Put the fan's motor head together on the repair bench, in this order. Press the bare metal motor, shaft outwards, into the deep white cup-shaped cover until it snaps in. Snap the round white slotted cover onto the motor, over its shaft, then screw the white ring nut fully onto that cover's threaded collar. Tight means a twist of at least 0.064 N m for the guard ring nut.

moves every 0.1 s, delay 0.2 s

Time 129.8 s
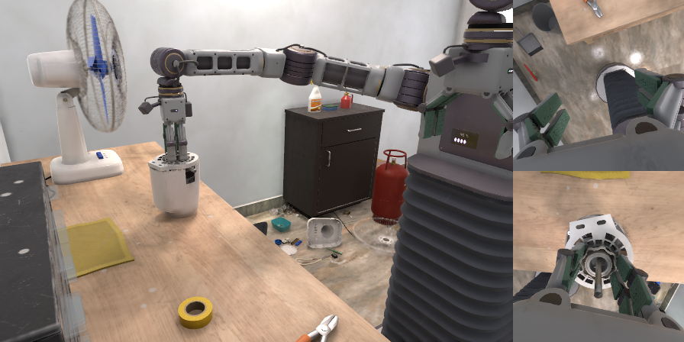C520 R443574485499600500482500598055e530521537 L580540388500600500449500586112e662505334

R502502500500542500500
R501502500500543500500
R501502500500543500500
R502502500500543500500
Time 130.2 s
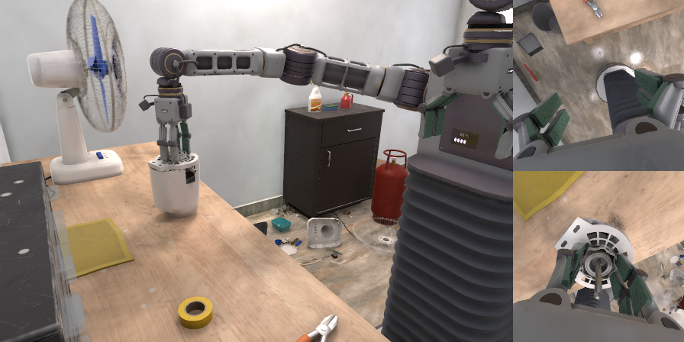C520 R443574485500600500534500594055e530521537 L580540388500600500449500586112e662505334

R502502500500542500500
R501502500500542499500
R501502500500542499500
R502502500500542500500
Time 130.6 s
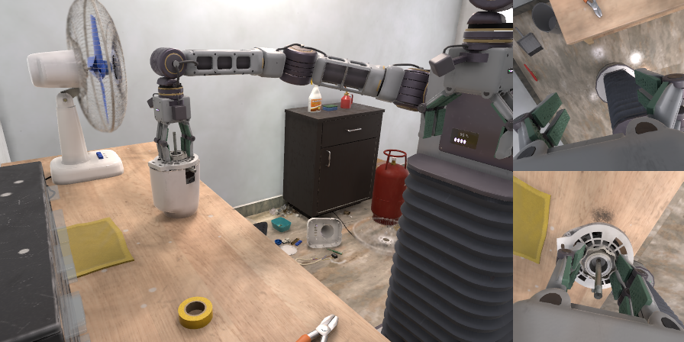C520 R443574485500600500582500557055e530521537 L580540388500600500449500586112e662505334

R502502500500535500500
R501502500500526499500
R501502500500516500500e498498492
R502502500500510500500
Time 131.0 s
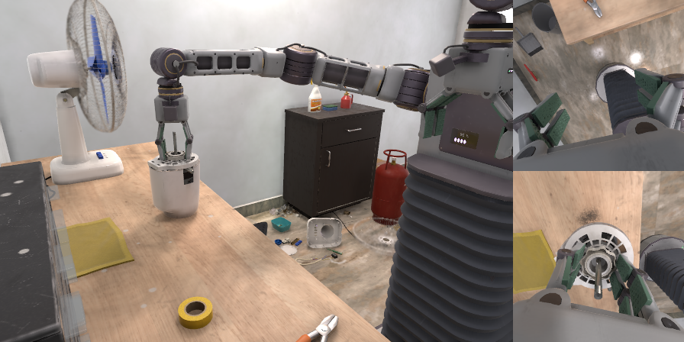C520 R442574485500600500600500503055e530521537 L580540388500600500449500586112e662505334

hold
R502502501
hold
hold
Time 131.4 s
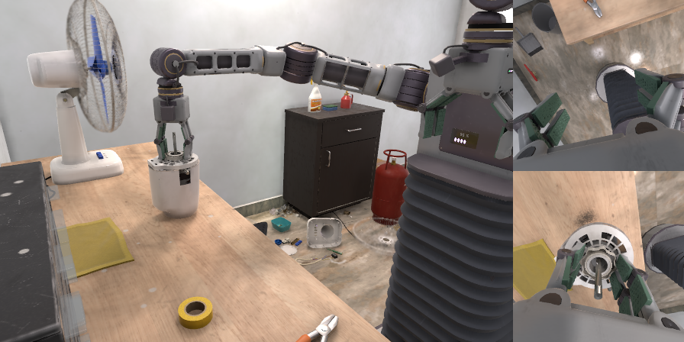C520 R442574485499600499600501495055e531520537 L580540388500600500449500586112e662505334

R502501501
R502500501500501499513
hold
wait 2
R502496499501500501522
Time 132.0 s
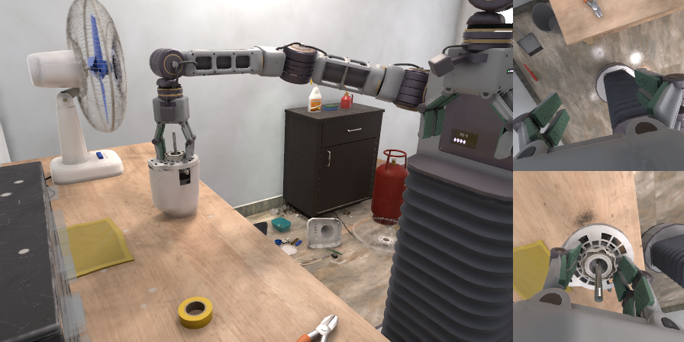C520 R442575485500600499600500495068e531520537 L580540388500600500449500586112e662505334

R502490499
R502482499500500500500
R503472500
R503464500
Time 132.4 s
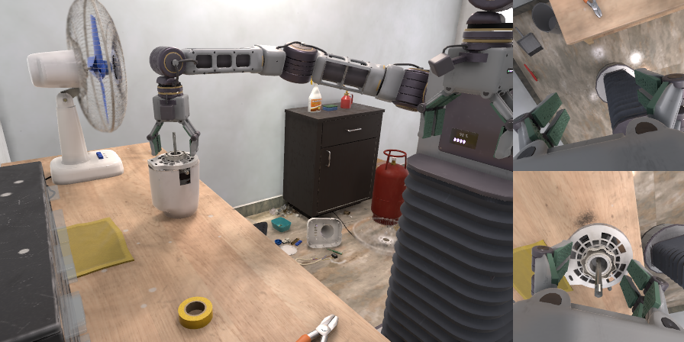C520 R442572485500600500600500494090e531519536 L580540388500600500449500586112e662505334

R505456501500499500500
R509454502500497500500
R518459503500491500500
R527469506500487500500
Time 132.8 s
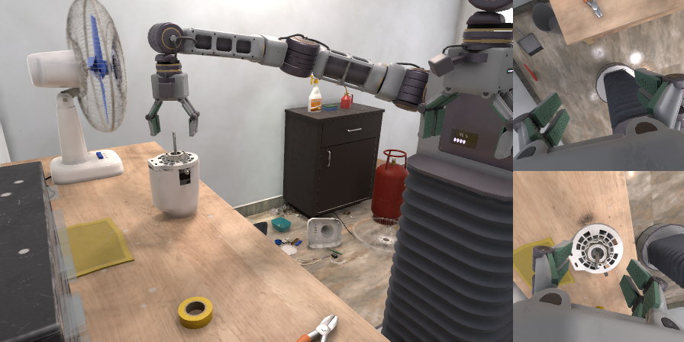C520 R443557485500600500600500496090e531515534 L580540388500600500449500586112e662505334

R529478507500487500500
R526485507500488500500
R519490504500491500500
R513493502500494500500
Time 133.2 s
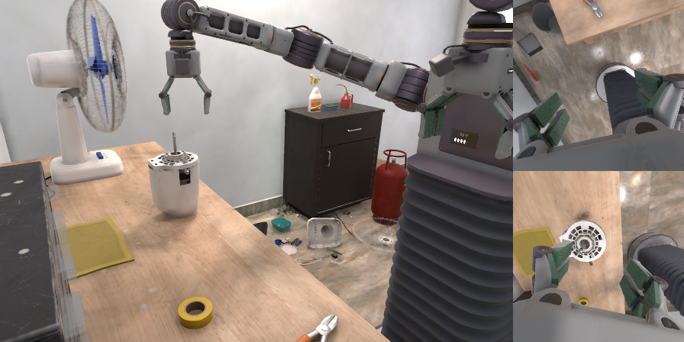C520 R453546487500600499599500512090e535509543 L580540388500600500449500586112e662505333

R507496500
hold
hold
R502498501500499500500
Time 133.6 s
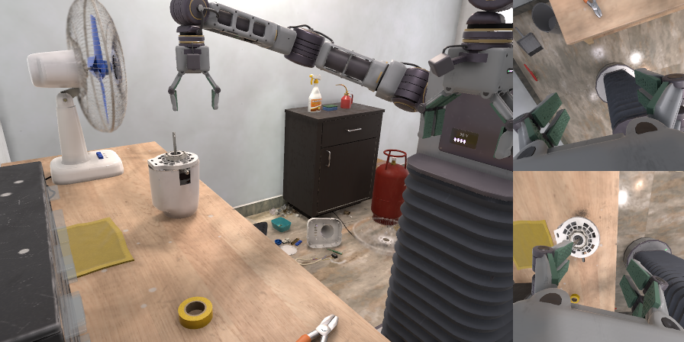C520 R457544488499600499598501520090e536509549 L580540388500600500449500586112e662505334

hold
R502498500
hold
hold
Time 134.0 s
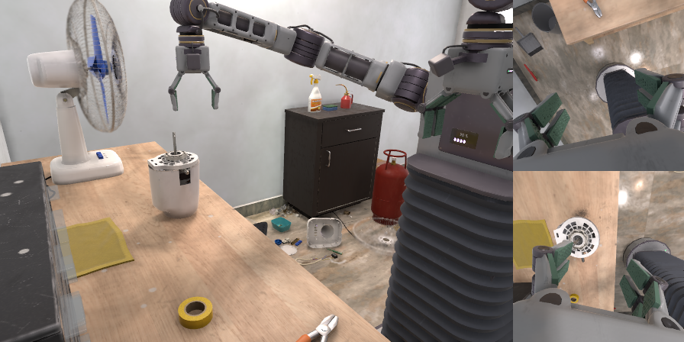C520 R457544489500600499598501521090e537509549 L580540388500600500449500586112e662505334

hold
hold
hold
hold
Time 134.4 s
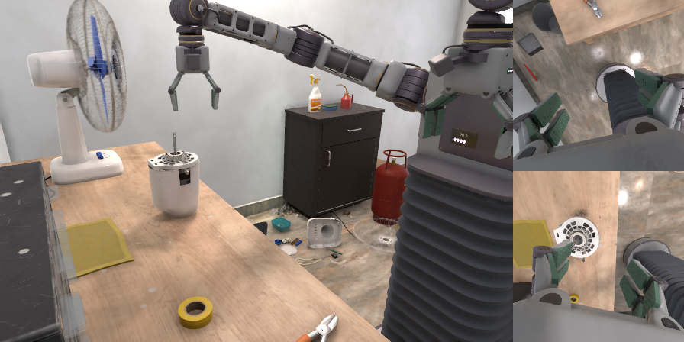C520 R457544488500600499598500521090e536509549 L580540388500600500449500586112e662505333

hold
hold
hold
hold
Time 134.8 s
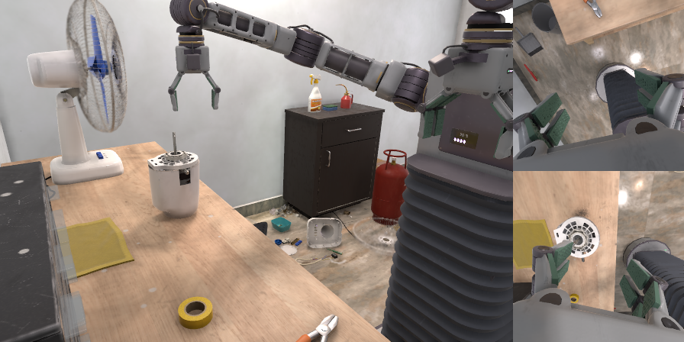C520 R457544488500600499598500521090e536509548 L580540388500600500449500586112e662505334

done
